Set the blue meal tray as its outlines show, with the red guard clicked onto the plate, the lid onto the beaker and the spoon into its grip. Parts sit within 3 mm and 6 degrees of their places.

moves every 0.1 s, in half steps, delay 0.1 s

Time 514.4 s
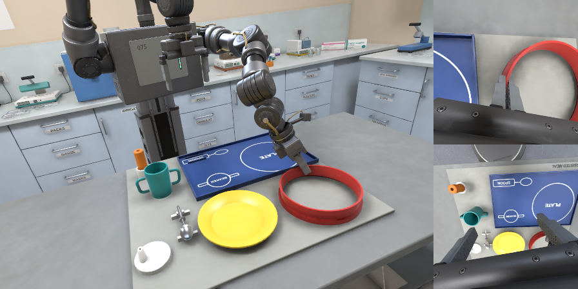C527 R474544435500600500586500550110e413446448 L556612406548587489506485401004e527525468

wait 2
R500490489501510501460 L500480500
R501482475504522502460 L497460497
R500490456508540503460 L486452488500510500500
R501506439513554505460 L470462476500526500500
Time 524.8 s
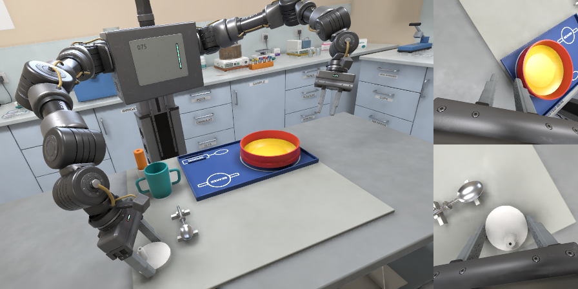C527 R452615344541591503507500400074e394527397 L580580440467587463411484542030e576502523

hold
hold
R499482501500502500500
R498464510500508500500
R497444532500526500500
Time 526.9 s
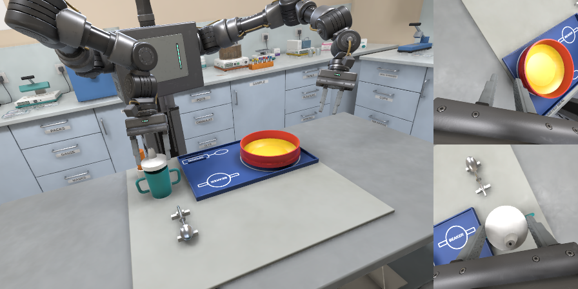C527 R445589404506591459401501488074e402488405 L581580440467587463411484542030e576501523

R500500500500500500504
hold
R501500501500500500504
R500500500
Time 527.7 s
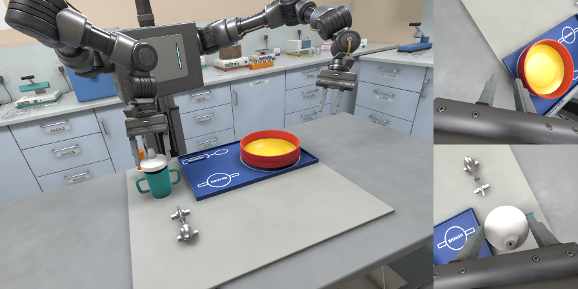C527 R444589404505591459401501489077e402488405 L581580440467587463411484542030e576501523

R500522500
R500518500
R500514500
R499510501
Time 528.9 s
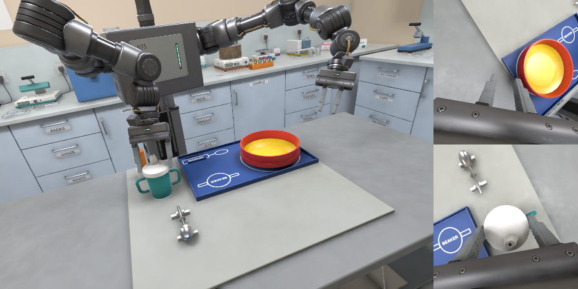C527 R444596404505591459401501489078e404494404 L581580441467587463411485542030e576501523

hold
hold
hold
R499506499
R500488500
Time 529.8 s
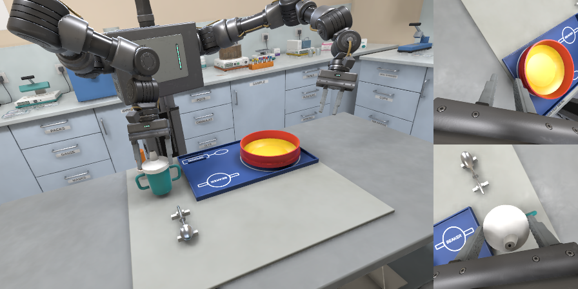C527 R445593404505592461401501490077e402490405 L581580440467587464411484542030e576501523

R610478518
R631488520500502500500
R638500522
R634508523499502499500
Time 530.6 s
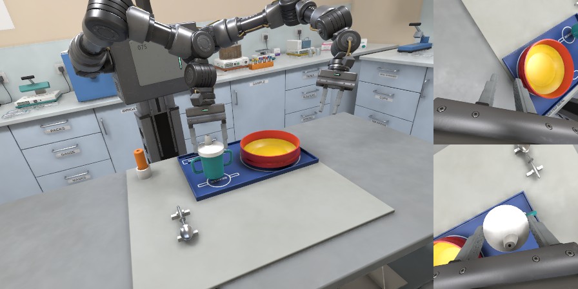C527 R487589411504592460400500491077e436493422 L581580440467587463411484542030e576501523

hold
hold
hold
R500502500
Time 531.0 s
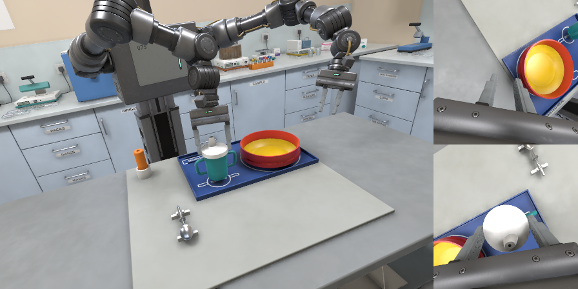C527 R489590411504592460400501491077e437494423 L581580440467587463411484542030e576501523

R500512500
R501522501
R501522501
R501518501
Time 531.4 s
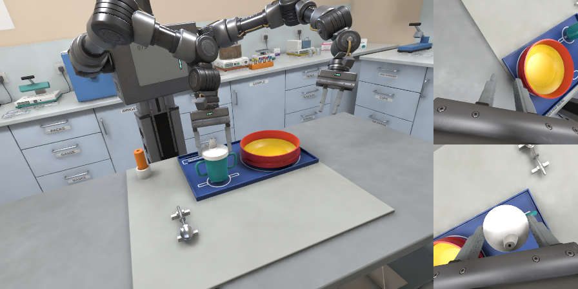C527 R489591411504592460400501491077e438496423 L581580440467587463411484542030e576501523

R499510501
R497508500
hold
R499502499499500499519
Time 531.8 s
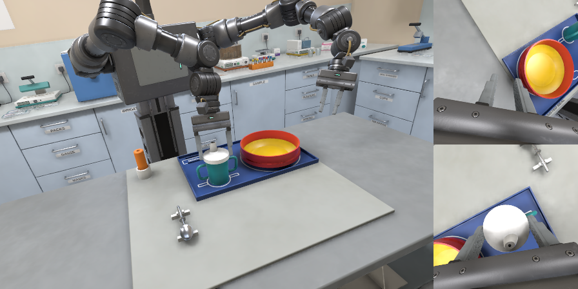C527 R489595411504592460400501491077e438498422 L581580440467587463411484542030e576501523

R500502500
hold
R500502500
hold
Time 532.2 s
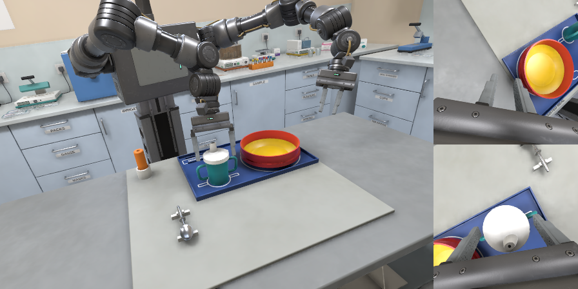C527 R489595411505591460400501491096e438498422 L581580440467587463411484542030e576501523

hold
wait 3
R499472501
R499442499
R496426490501498501500
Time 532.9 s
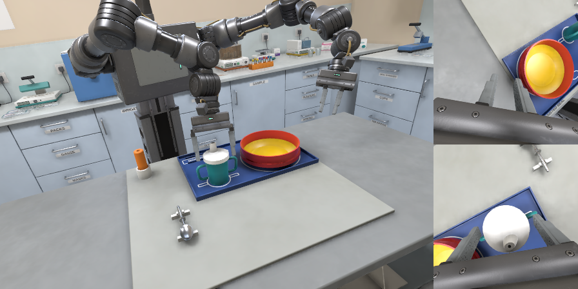C527 R489595411505591460400501491096e438497422 L581580440467587463411484542030e576501523

R490432477504496502460
R477460443510492502460
R464490408517488503460
R453522385523484504460
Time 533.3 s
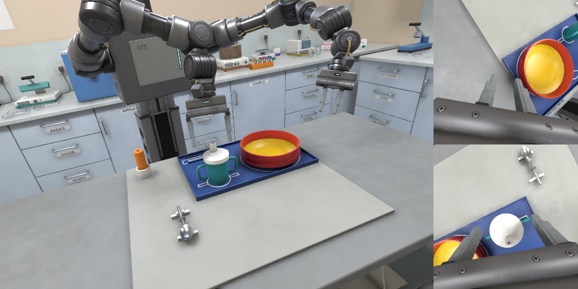C527 R487581406505592462401501488085e431489420 L581580440467587463411484542030e576501523

R451540376523484504460e438532448
R449552378521484505472
R453556382521482505500e473562465
R456564391518482505500e490580471
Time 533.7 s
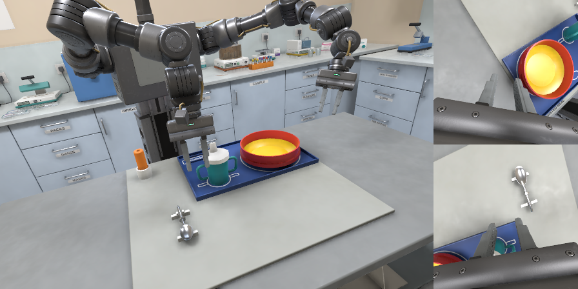C527 R478586385505597476402500479035e419495410 L581580440467587463411484542030e576501523

R460570398515486505500e513594485
R468566424513490505500e523588495
R482552454508494503500e530572505
R492530483e518542505
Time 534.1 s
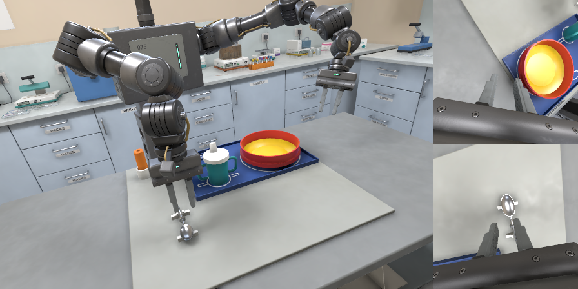C527 R469601362504599491405500468028e420512406 L581580440467587463411484542030e576501523

R499510496
hold
hold
hold
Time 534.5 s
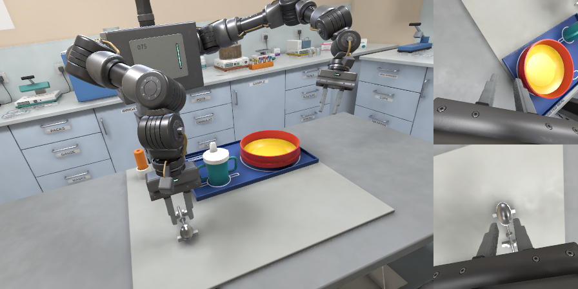C527 R468605360503600492406500467028e422517407 L581580440467587463411484542030e576501523

R495516518500498500500
R490530536
R490540534
R494540517
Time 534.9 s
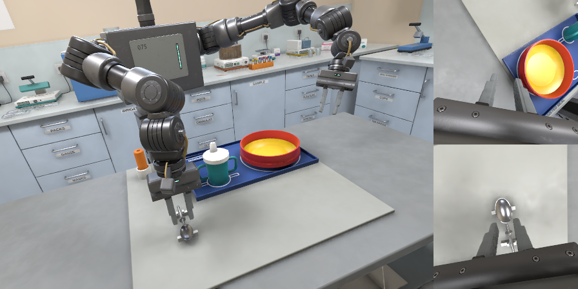C527 R467608363503600492406500466028e419518405 L581580440467587463411484542030e576501523

R497534506
R500524503500500500472
R501514501
hold
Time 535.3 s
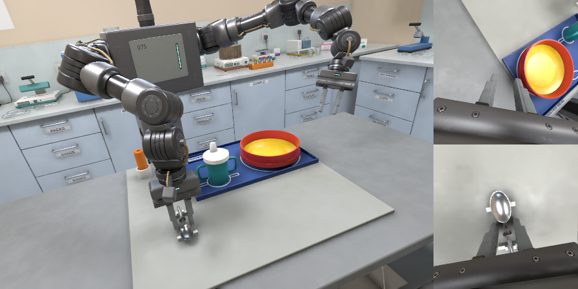C527 R466614365503600492406500466028e417521404 L581580440467587463411484542030e576501523

hold
hold
R500500500
hold
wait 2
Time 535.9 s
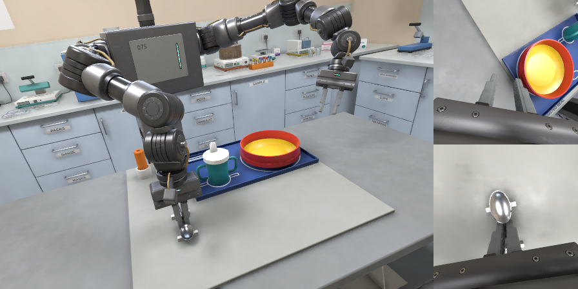C527 R466615366503600492406500466006e418522404 L581580440467587463411484542030e576501523

hold
R499478501499498499500
R496456504496496498500
R485438516486482494500e429452473
R475434532478468491500e394456465
R467432541470454482500e363462464
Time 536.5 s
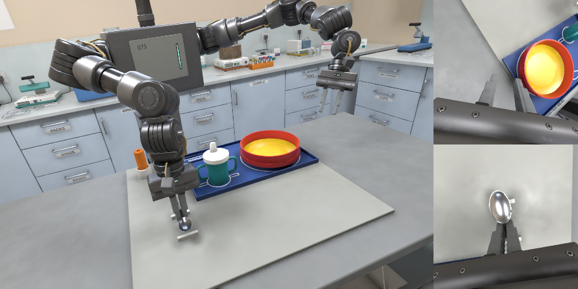C527 R466608367505599488408500462006e411516402 L581580440467587463411484542030e576501523

R464436550466444475500e351468472
R462444559466438469500
R464448567467436465500
R463454572472436461500
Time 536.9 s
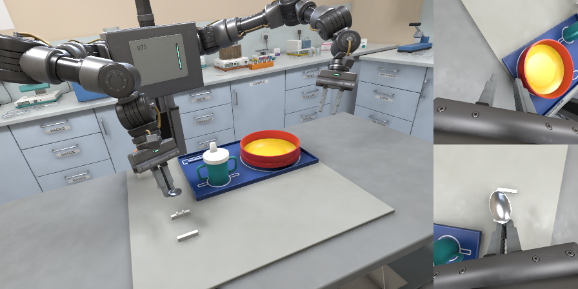C527 R460597375523593472424500435006e383510396 L581580440467587463411484542030e576501523

R463458575475436458500
R463460575480438455500
R462460576485438451500
R460460578489436450500
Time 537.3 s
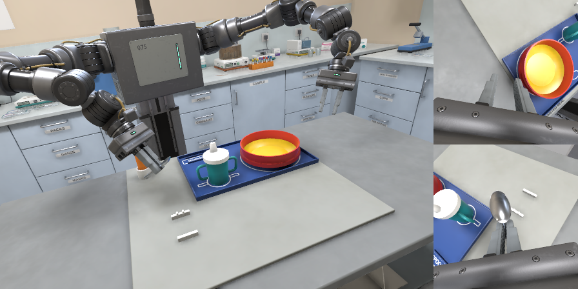C527 R452586391563574475463500407006e349516399 L581580440467587463411484542030e576501523

R459462579493436449500
R459462582499434449500
R457464583506434448500
R453466582510436449500e462522530
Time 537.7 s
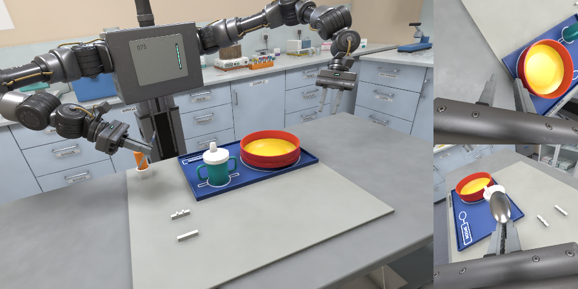C527 R443578406588547505505500400006e323527412 L581580440467587463411484542030e576501523

R449470583516436450500e487520512
R445474581520438454500
R445480579524438458500
R452490563524448467500
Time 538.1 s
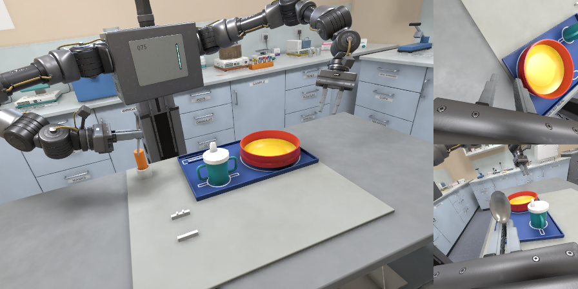C527 R435572421589518541542500409006e317531416 L581580440467587463411484542030e576501523

R464502547519460477500
R476508527512476486500
R490506512
hold
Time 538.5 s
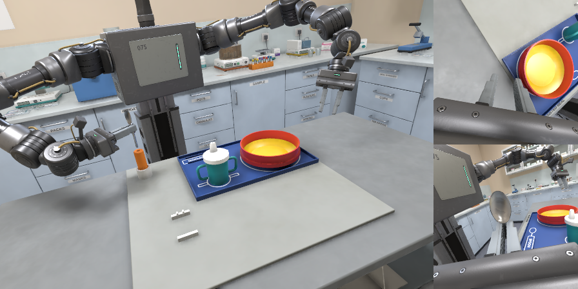C527 R427571432573493568568500427006e322537414 L581580440467587463411484542030e576501523

hold
hold
hold
hold
R500506500
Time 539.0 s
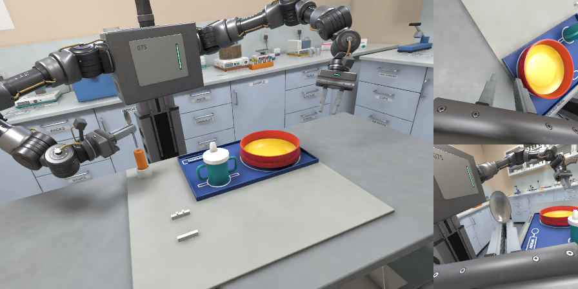C527 R426571433571492569570500428006e322537414 L581580440467587463411484542030e576501523

R500514500
R500522500
R501530501
R501538501
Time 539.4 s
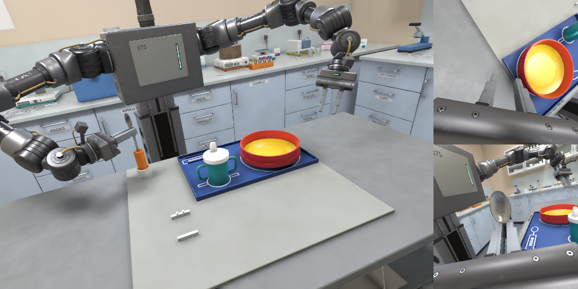C527 R426574433571492569570500428006e323538413 L581580440467587463411484542030e576501523

R500546500
R500546500
R500542500499500501500
R500532500
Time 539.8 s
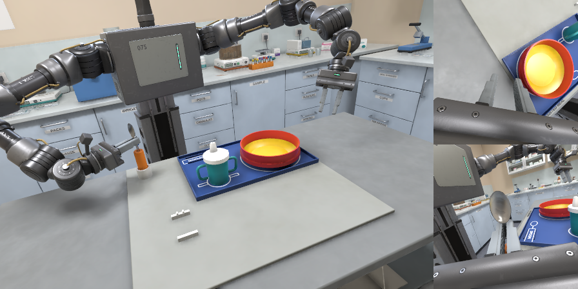C527 R426583433571491570570500428006e326542412 L581580440467587463411484542030e576501523

R500524500
R500518500
R500514500
R500514500
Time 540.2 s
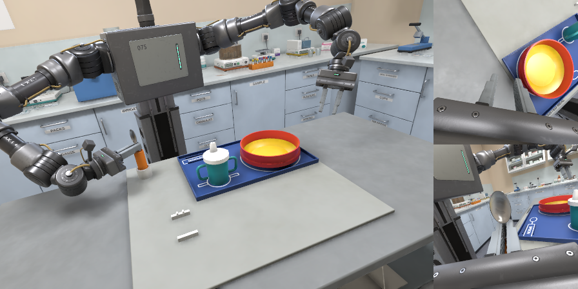C527 R426587433571492570570500428006e328544411 L581580440467587463411484542030e576501523

R500518500
R500524500
R499526499
R499526499
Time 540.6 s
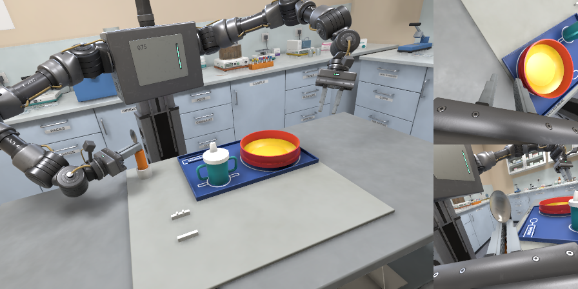C527 R426588434571490570570499429006e328545411 L581580440467587463411484542030e576501523

R500524497
hold
hold
R500508497
R500490497
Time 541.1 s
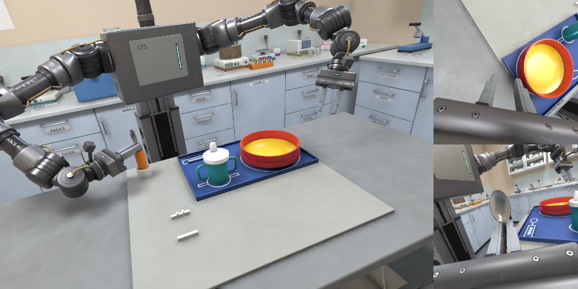C527 R426588433571490570570499429006e329546411 L581580441467587463411484542030e576502523

R500464497
R499440499e483460502
R504430504494500503500e481456504
R515436508491504508500e480456505
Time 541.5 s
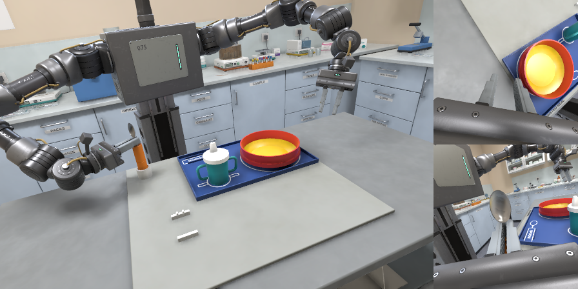C527 R426580433572493570570500428006e326541412 L581580440467587463411484542030e576501523

R542462516481510521500
R567492525469514531500
R585520533459518544500
R593536536453522552500
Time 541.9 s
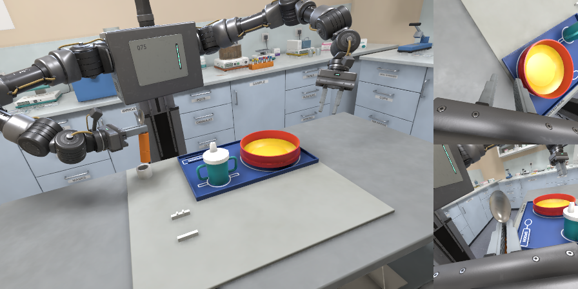C527 R436574437576515564565499424006e325533411 L581580440467587463411484542030e576501523

R596548536451524556500e611448441
R593554536453524558500
R591558533455524561500
R587558532458522558500e749436463
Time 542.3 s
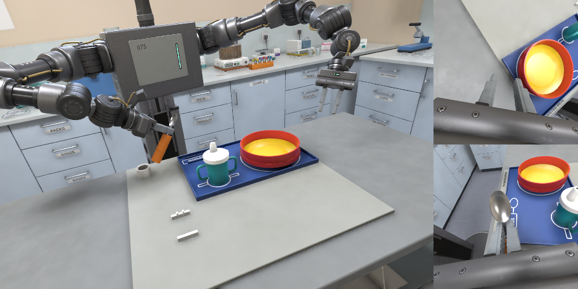C527 R455584444569561540553496415006e345523400 L581580440467587463411484542030e576501523

R585558530460522557500e771448495
R582558530462522557500e783464538
R581562531464524558500e780468578
R578566531467524558500 Le503508503
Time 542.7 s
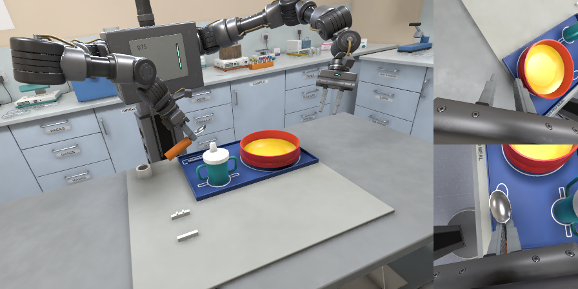C527 R472596450541590511542492410006e397512398 L581580440467587463411484542030e576501523

R561562528474520549500
R542554521483514535500
R519534512491508519500
R506516503
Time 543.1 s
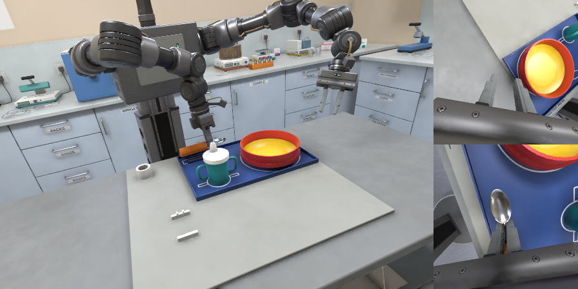C527 R483608455513599493534489407006e437511418 L581580440467587463411484542030e576502523

hold
hold
hold
hold
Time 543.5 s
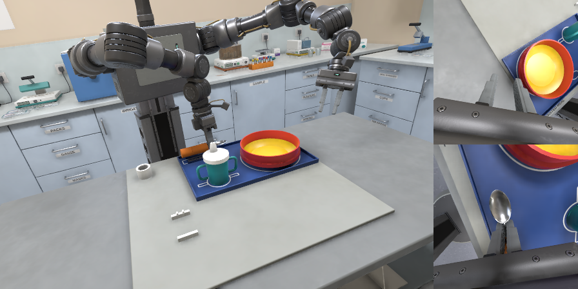C527 R484609455511599492533488406006e440512421 L581580440467587463411484542030e576502523

hold
R497500500
R497504500497500497500
R499514499490500495500
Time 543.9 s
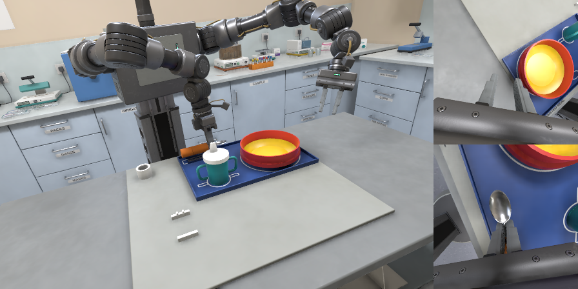C527 R483609455511599492533488406006e440512421 L581580440467587463411484542030e576502523

R499522499487500495500
R497522500492500497500
R497518500
R499512499
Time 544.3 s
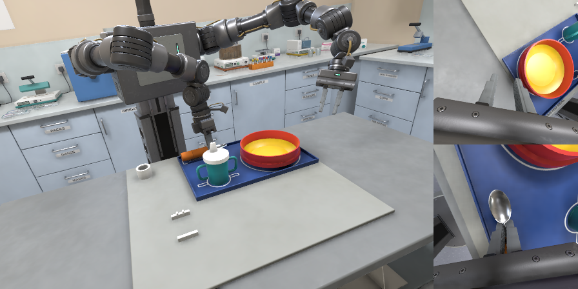C527 R483613455514598486533482407006e443514422 L581580440467587463411484542030e576502523

R499508499
hold
hold
R500500500
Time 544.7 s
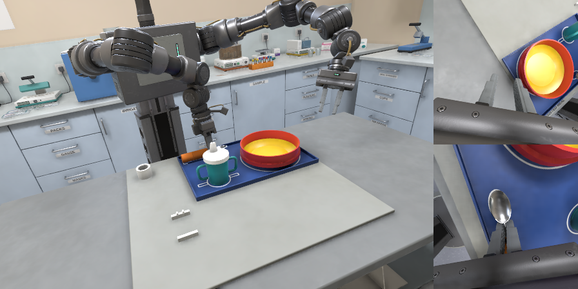C527 R483614455514598485533481407006e443515422 L581580440467587463411484542030e576502523

hold
hold
hold
R500500500500500500516
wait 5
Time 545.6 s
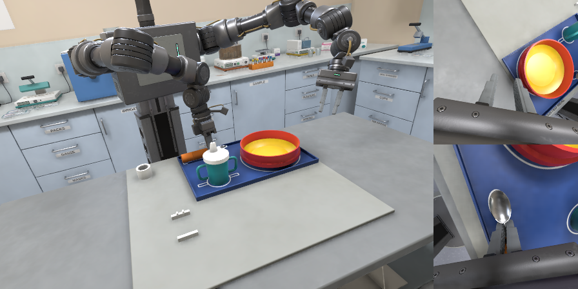C527 R483614455514598486533482407011e443515422 L581580440467587463411484542030e576502523

R499496501
R496482504
R494464505
R496444504
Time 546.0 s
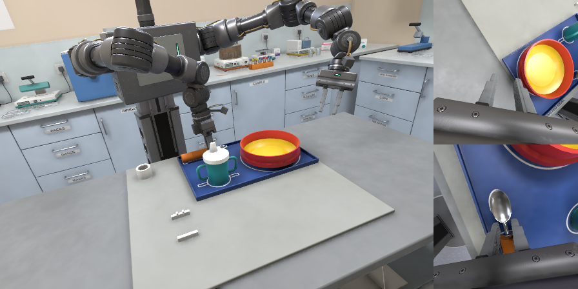C527 R483613455514598486533482407022e443514422 L581580440467587463411484542030e576502523

R500428500500500500538
R501406499
R502396496e478402512
R501408499e478400518
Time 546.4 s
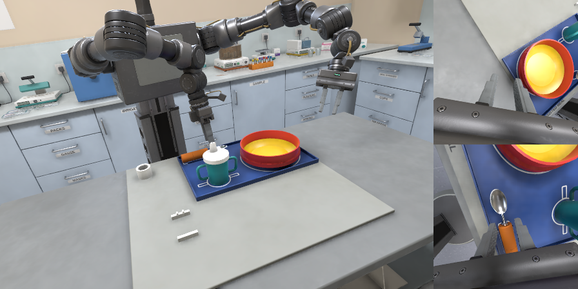C527 R483599455514598486533482407040e440503422 L581580440467587463411484542030e576502523

R501432499e482426516
R500464500500500500500
hold
hold
